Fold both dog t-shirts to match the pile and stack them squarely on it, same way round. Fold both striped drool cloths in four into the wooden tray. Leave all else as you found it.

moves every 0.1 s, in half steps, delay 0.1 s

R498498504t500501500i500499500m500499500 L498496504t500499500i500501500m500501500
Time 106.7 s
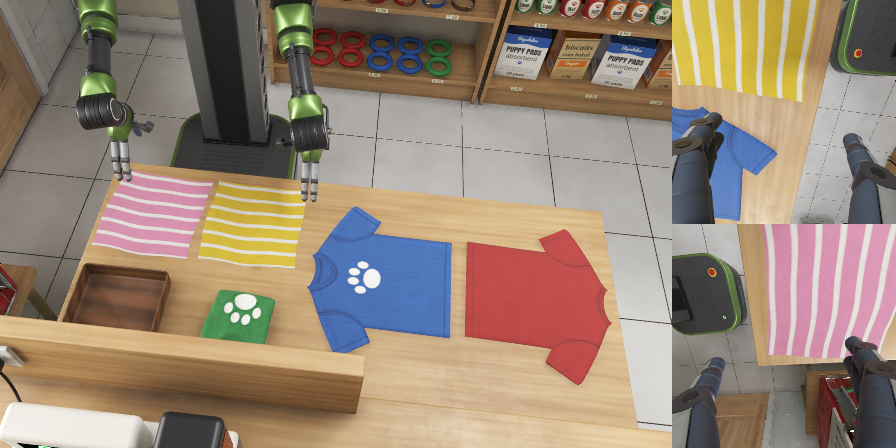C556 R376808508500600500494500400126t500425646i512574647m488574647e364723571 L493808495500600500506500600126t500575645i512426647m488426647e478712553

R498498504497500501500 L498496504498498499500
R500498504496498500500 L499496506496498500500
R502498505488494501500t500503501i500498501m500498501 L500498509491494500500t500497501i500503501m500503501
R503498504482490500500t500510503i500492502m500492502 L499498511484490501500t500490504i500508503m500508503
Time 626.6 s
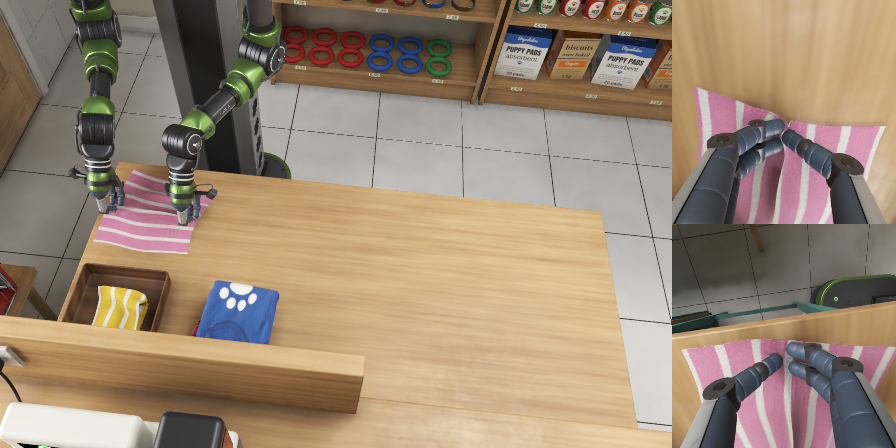C556 R363836486501600503515497599004t500490644i512511646m488511646e349775587 L414836479500600503485503401000t500507642i512492644m488492644e459775569

Li500505498m500505498
Rt500511495i500491497m500490496 Lt500490495i500509496m500509496
Rt500511494i500492497m500489495 Lt500487493i500511495m500511495
Rt500510495i500492497m500491496 L501506503
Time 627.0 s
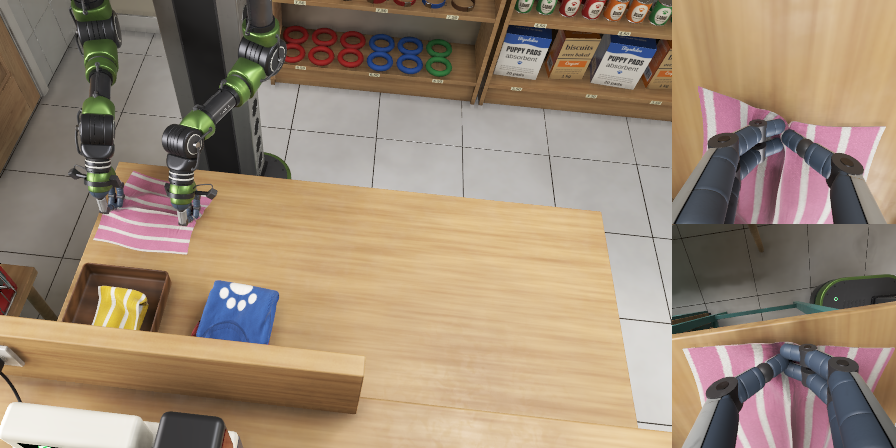C556 R363836486501600504515496599000t500497641i512504643m488505643e349775587 L414836479500600503485503401000t500506642i512493644m488493644e459775569

R499502502i500492497 Li500511496
Rt500494505i500502503m500502503 Lt500488494
Rt500494505
Rt500497504i500501503m500501503
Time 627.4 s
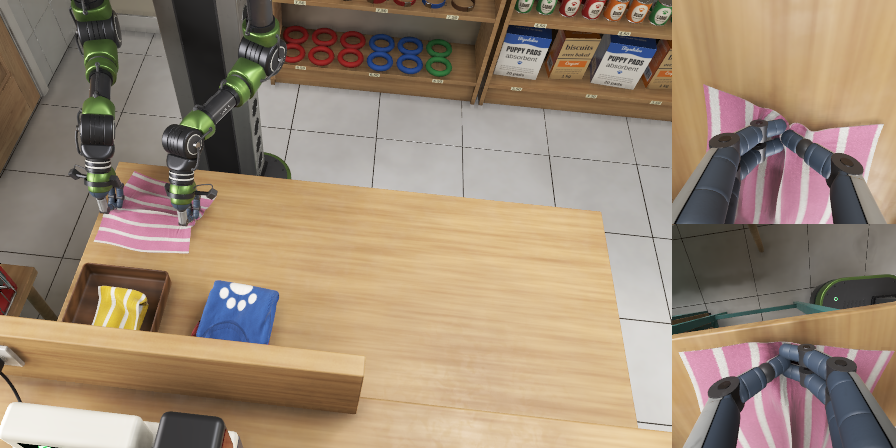C556 R363836486501600503515496599000t500497641i512504643m488504644e349775587 L414836479500600503485503401000t500506642i512494644m488493644e459775569

Rt500499503i500499502m500499502
Rt500501502m500498501
Rt500502502i500497501m500496501
R501508503t500501500i500499500m500498499
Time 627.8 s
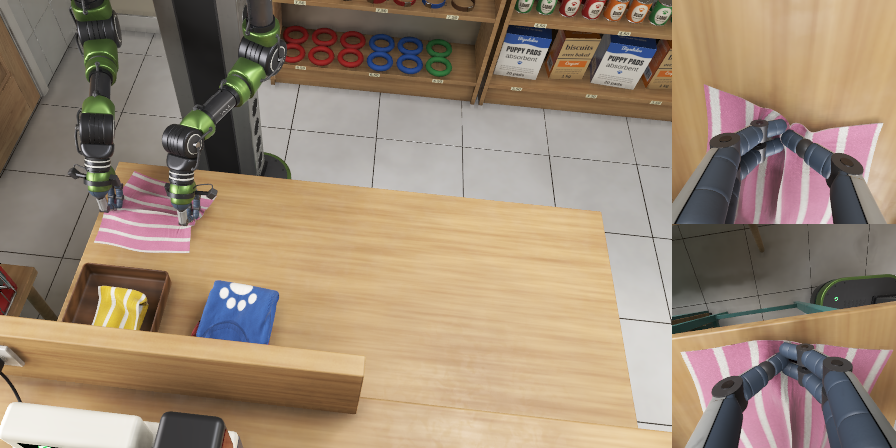C556 R363836486501600503515497599000t500496645i512504646m488504647e349775587 L414836479500600503485503401000t500506642i512494644m488493644e459775569

Rt500509495i500492496m500491496
Rt500517490i500485493m500484492
Rt500520488i500483491m500482491
Ri500484492
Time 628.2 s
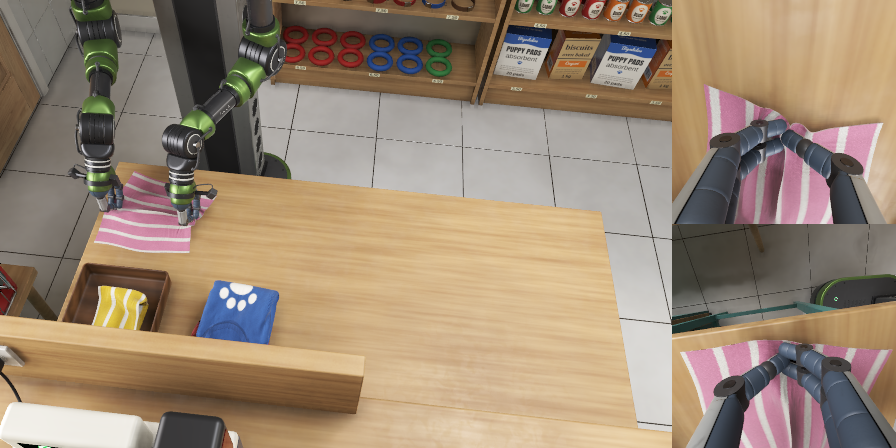C556 R363836486501600503515497599000t500498644i512503646m488503646e349775587 L414836479500600503485503401000t500506642i512494644m488493644e459775569

hold
Rt500517490
hold
hold
R500500500 L500500500
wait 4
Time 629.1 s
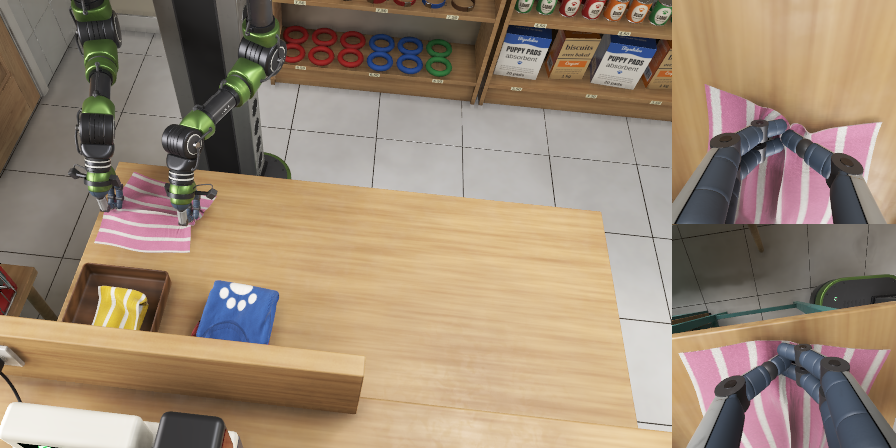C556 R363836486501600504515496599000t500499644i512502646m488501646e349775587 L414836478500600504485504401000t500506642i512494644m488493644e459775569

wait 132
R499496502
R499490502
R499486502
R502484501t500515492i500487494m500486493
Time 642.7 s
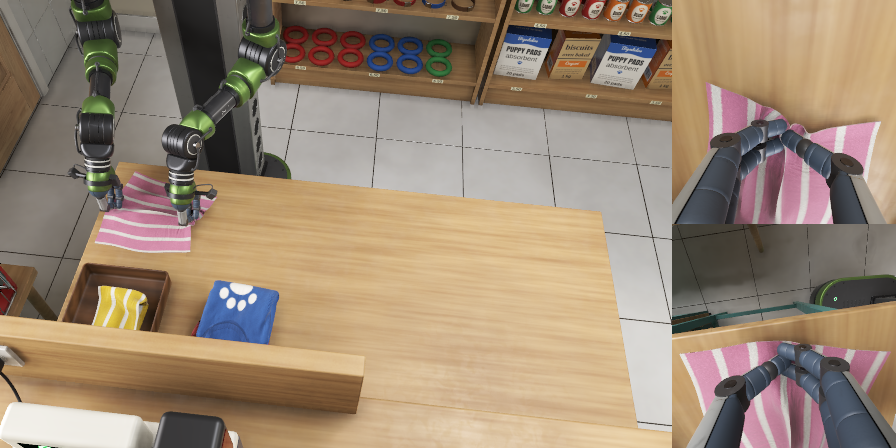C556 R362835486501600504515496599000t500499644i512502646m488501646e349775587 L414836478500600504485504401000t500506642i512495644m488493644e459775569

R502486501
Rt500517490i500485492m500485492
Rt500496501i500502500m500502500
Rt500495502i500503501m500503501
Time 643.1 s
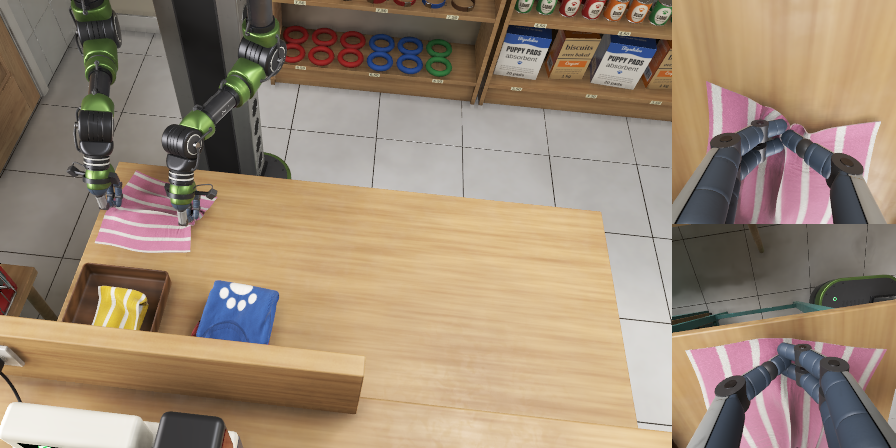C556 R363833486501600504515496599000t500499644i512502646m488502646e349775587 L414836478500600504485504401000t500506642i512495644m488493644e459775569

Rt500497501i500502500m500502500
hold
Ri500499500
Rt500500499i500499500m500499500
hold
hold
Rt500501500i500499499m500499499
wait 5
Rt500498500i500502500m500502500
Rt500495500i500504500m500504500
R500498504t500487501i500512501m500512501
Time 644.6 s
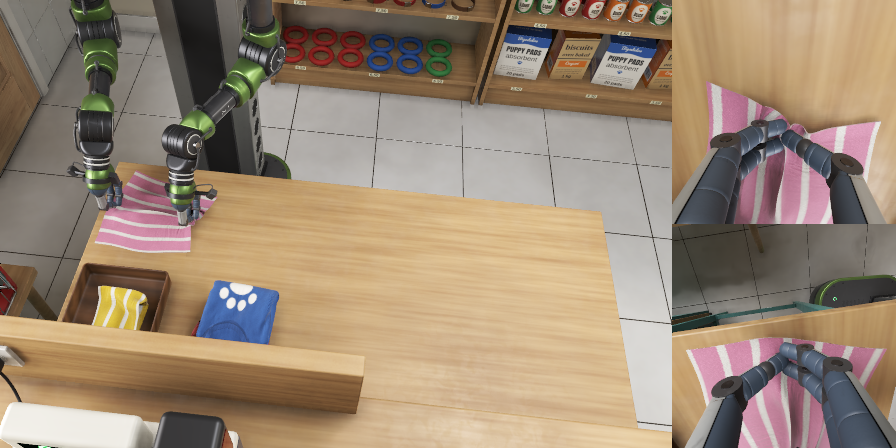C556 R363833486501600504515496599000t500496644i512504646m488504646e349775587 L414836478500600504485504401000t500506642i512495644m488493644e459775569

Rt500492502i500506501m500506501
Rt500488501i500512500m500512500
R500498504499500502500t500495500i500505500m500505500
Rt500490500i500510500m500510500
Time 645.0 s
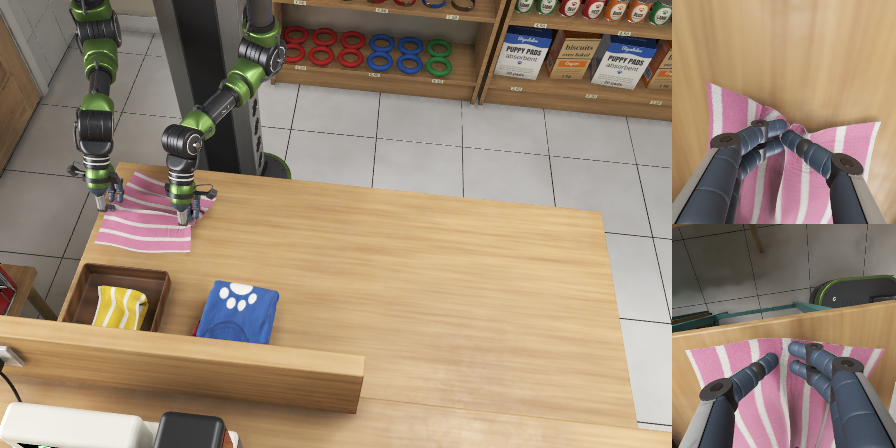C556 R363833487501600504515496599014t500483646i512515647m488515647e349775587 L414836478500600504485504401000t500506642i512495644m488493644e459775569

Rt500497500i500504500m500504500
Rt500493500i500507500m500507500
Rt500497500i500504500m500504500
Rt500495500i500505500m500505500
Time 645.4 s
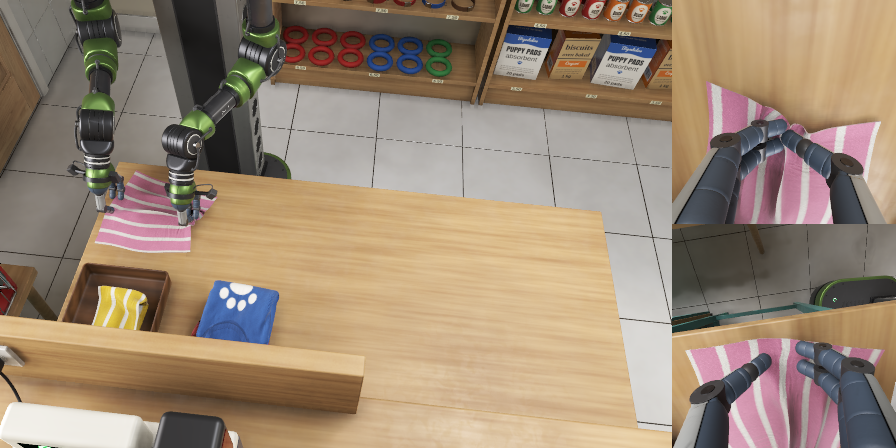C556 R363833487501600503515497599029t500476645i512522647m488522647e348775587 L414836478500600504485504401000t500506642i512495644m488493644e459775569

hold
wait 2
R501500503
R501502503
R501504503
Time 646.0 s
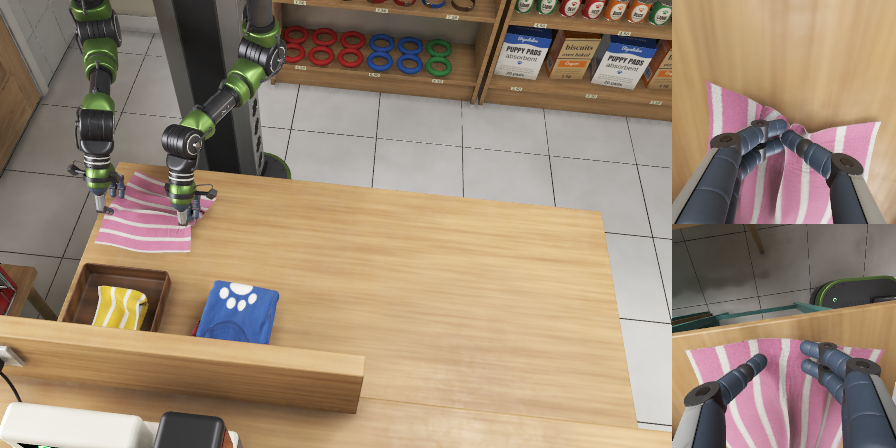C556 R363833487501600503515497599036t500473645i512526647m488526647e348775587 L414836478500600504485504401000t500506642i512495644m488493644e459775569

R499508502
R499510502
R499510502
R499510502
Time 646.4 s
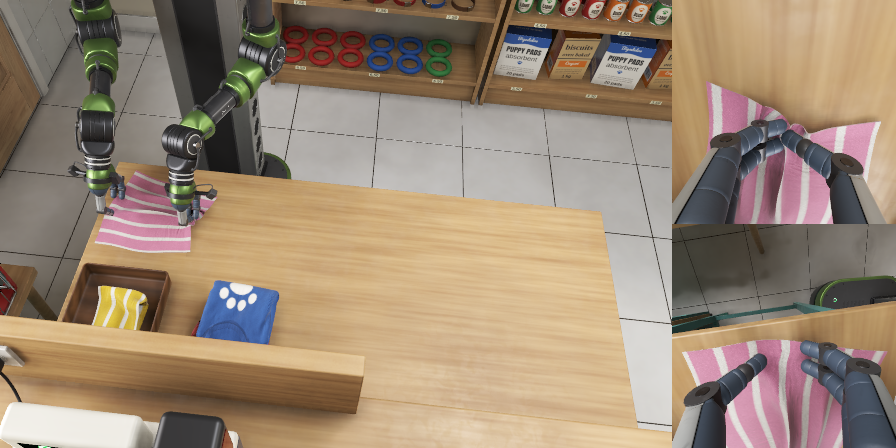C556 R363834487501600503515497599036t500473645i512526647m488526647e348775587 L414836478500600504485504401000t500506642i512495644m488493644e459775569

R499510502
hold
R501506503
R501506503
hold
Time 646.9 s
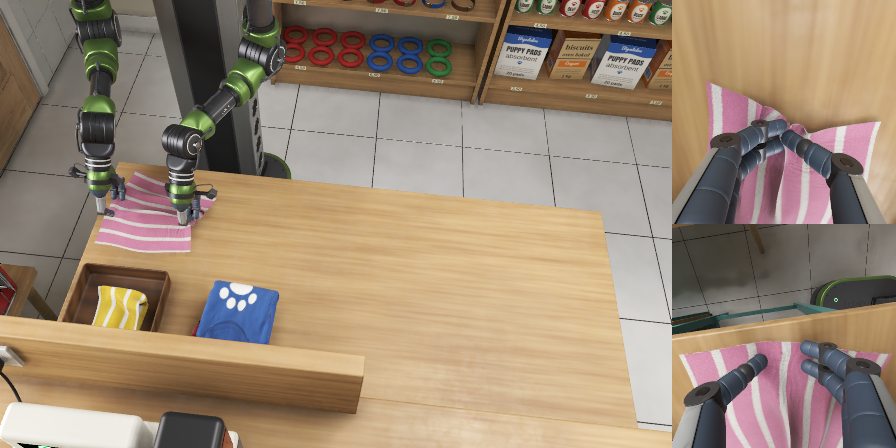C556 R362835487501600503515497599035t500473645i512526647m488526647e348775587 L414836479500600503485504401000t500506642i512495644m488493644e459775569

hold
R501506503m500499500
R501508503t500505499i500495499m500494499
Rt500513496i500489497m500489497
Rt500520493i500484495m500484495
Rt500518494i500486496m500485496
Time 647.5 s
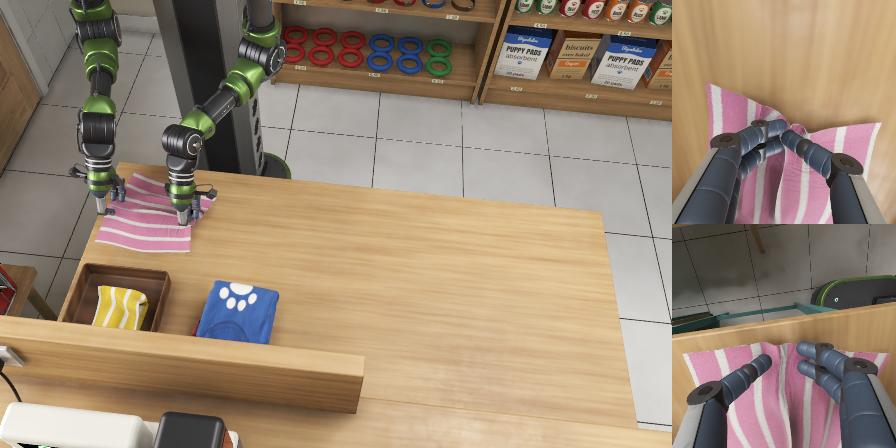C556 R362836487501600503515497599021t500481643i512519645m488519645e348775587 L414836478500600504485504401000t500506642i512495644m488493644e459775569

Rt500508498i500493499m500492498
Rt500499502i500499501m500498501
R501500503t500496503i500501502m500501502
Rt500492504i500505502m500505502
Rt500489504i500509503m500510503
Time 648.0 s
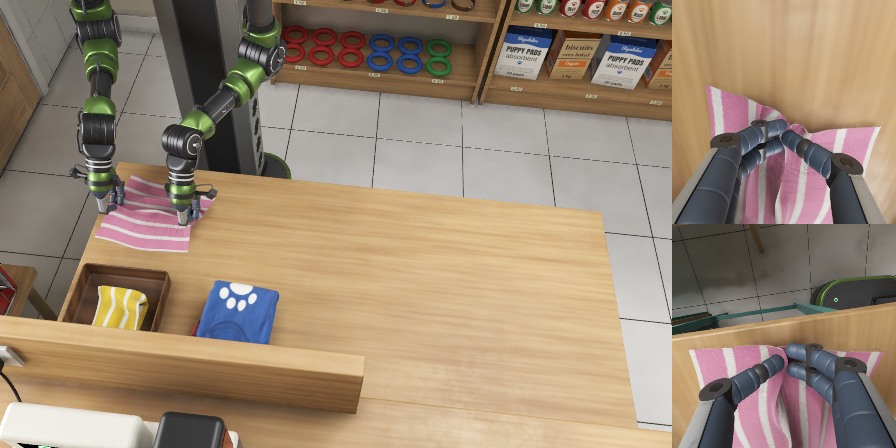C556 R362836487501600503515497599002t500491641i512510643m488510643e348775587 L414836478500600504485504401000t500506642i512495644m488493644e459775569

Rt500488504i500510503m500511503
Rt500488504i500509503m500510503
Rt500488504i500508502m500508502
Rt500491504i500505502m500504502
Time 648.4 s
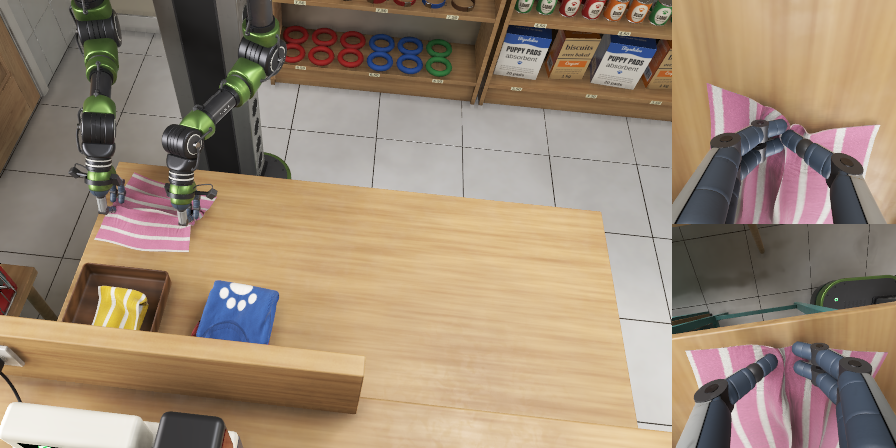C556 R363836487501600503515497599018t500484643i512518646m488518646e348775587 L414836479500600503485503401000t500506642i512495644m488493644e459775569

Rt500492503
Rt500500501i500498499m500497499
Rt500510497i500489497m500490497
Rt500517493i500484494m500484494
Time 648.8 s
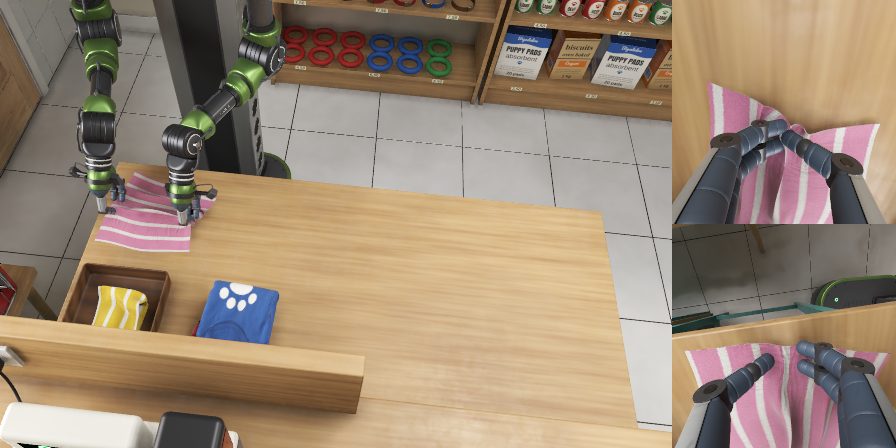C556 R363835487501600502515497599023t500481645i512522647m488521647e348775587 L414836479500600503485503401000t500506642i512495644m488493644e459775569

R500510504t500516493i500486495m500486495
Rt500507497i500493498m500493498
Rt500500501i500499501m500499501
Rt500498503i500500502m500501502
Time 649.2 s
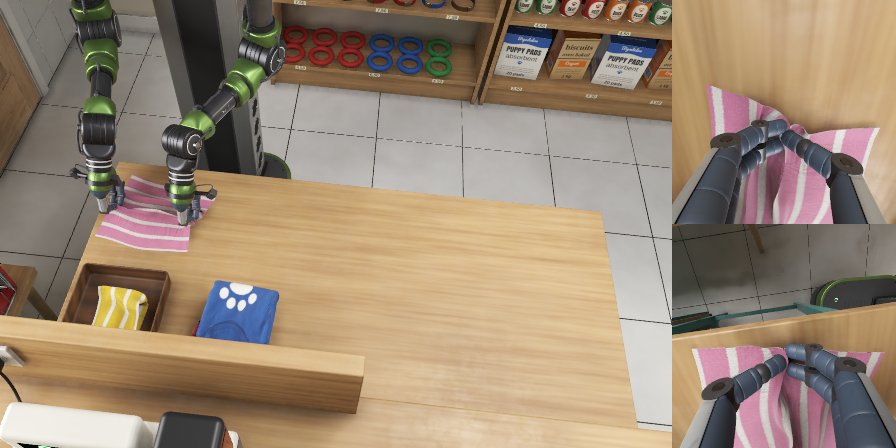C556 R363837487501600503515497599000t500494640i512510643m488509643e348775587 L414836478500600504485504401000t500506642i512495644m488493644e459775569

Rt500496503i500502502m500503502
Rt500500501i500499501m500499501
Rt500499501m500500501
Rt500503499i500497499m500497499
R499506502t500504499i500496499m500496499
Rt500509496i500492497m500492497
Rt500512494i500489496m500490496
Rt500513494m500490496
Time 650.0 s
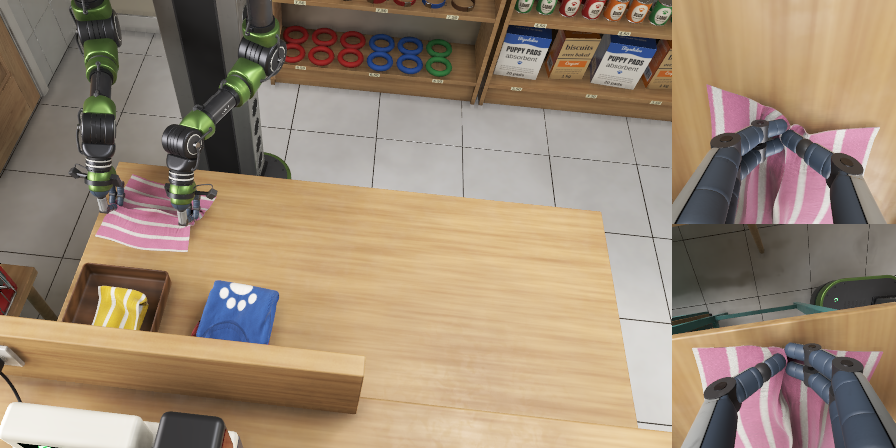C556 R363836487501600503515497599000t500494642i512509644m488508644e349775587 L414836478500600503485504401000t500506642i512495644m488493644e459775569

Ri500489496
Rm500490496
Ri500488496
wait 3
Rt500513494m500490496
hold
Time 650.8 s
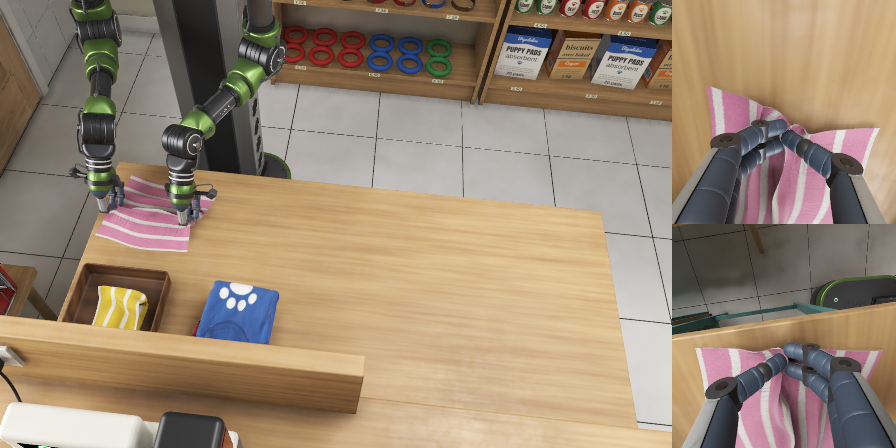C556 R363836487501600503515497599000t500495642i512508644m488507644e349775587 L414836478500600503485504401000t500506642i512495644m488493644e459775569

hold
Rm500489495
R501504503t500513493i500488495 L499498502
R501500503 L501494503
R501496503 L501490503
R499492502 L501486503m500511495
R499486502497500501500 L501484503497500501500
R499480502 L501480503
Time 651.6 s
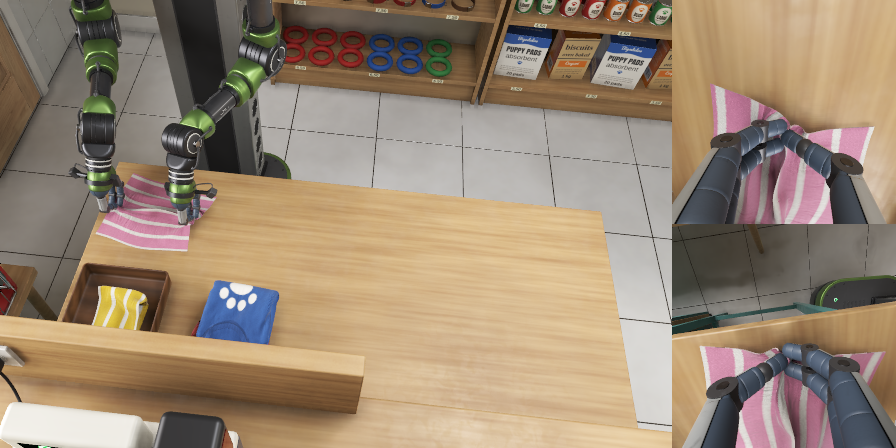C556 R363836487501600503515497599000t500495642i512507644m488507644e348775587 L414835479500600504485504401000t500506642i512495644m488494644e459775569

R501476503 L501480503
R501474503 L502478501
R499474502497500501500 L500476500497500501500
R500474500 L500474500
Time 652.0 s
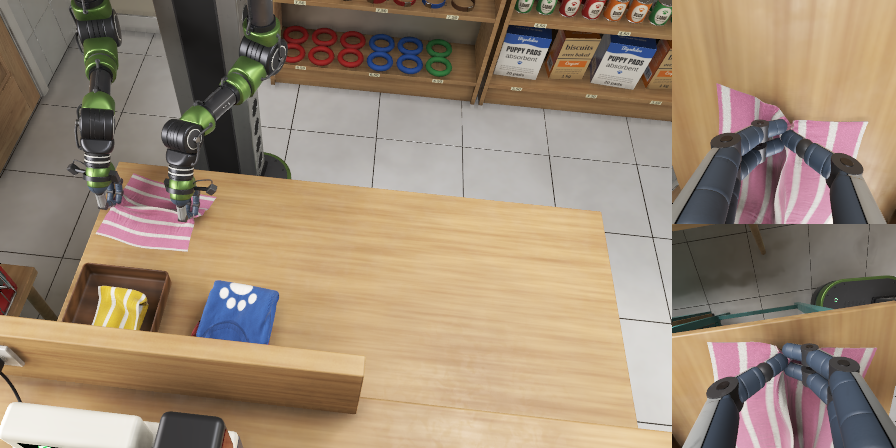C556 R362832487500600502515498599000t500495642i512507644m488507644e348775588 L414832479500600502485502401000t500506642i512495644m488494644e459775570

R500474500 L501474503496500500500
R500474500497500501500 L501474503
R500472500 L501476503
R500472500496500500500 L501474503496500500500
